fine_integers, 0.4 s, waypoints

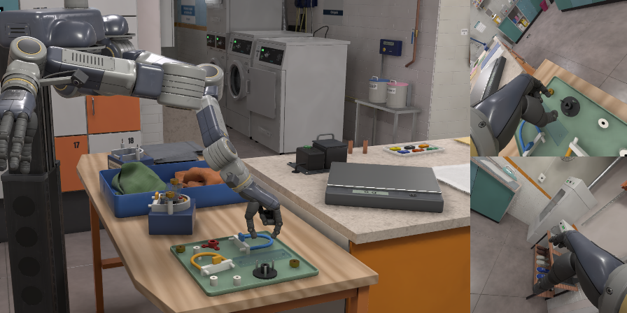R 84 -630 424, 0 -34 -94, 14 -93 34, 96, tips 15 -12 123, 21 106 124, 4 106 125, -13 107 122, -28 104 102. L 519 -154 110, -1 0 -100, -100 -4 1, 20, tips 15 -23 124, 16 -71 125, 6 -43 74, -10 -40 67, -22 -39 59. Base. Camera 451 -1596 699, 0 97 -26, 100 1 1
8362,-63002,42397,27871,1969,-284,9600,1495,-1205,12306,2110,10566,12424,396,10634,12532,-1254,10670,12162,-2814,10437,10222,51937,-15352,11036,22644,-21754,-126,1983,1509,-2266,12400,1564,-7149,12492,636,-4348,7442,-998,-4017,6659,-2164,-3911,5936,0,0,0

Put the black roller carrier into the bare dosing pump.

8426,-62980,42398,27881,1956,-302,9600,1492,-1200,12307,2112,10562,12425,393,10631,12533,-1256,10666,12164,-2815,10434,10224,52439,-16939,8076,22093,-22347,-89,1983,1520,-2247,12402,1558,-7130,12532,631,-4434,7414,-1001,-4018,6668,-2155,-3924,5980,-14,17,1
